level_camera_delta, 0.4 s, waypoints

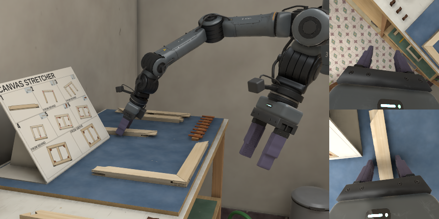R -159 428 1395, -46 88 9, 20 0 98, 61. L 193 281 732, -40 91 -13, -32 0 95, 60. Base. Camera 460, 0 24 97, 100 -1 0

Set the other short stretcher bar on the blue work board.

R500500500501500499451 L500500500501500499500 B500500500
